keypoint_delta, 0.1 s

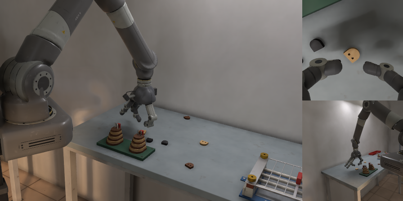R -10 589 1300, 0 100 0, -58 0 81, 35, tips 0 -30 158, 30 123 158, 0 28 160, -30 125 157. Base. Camera 638, 2 35 94, 100 -5 0

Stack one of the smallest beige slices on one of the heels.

R503493500479500495520500504t500500500i500502498m500499500r500499500 B500500500
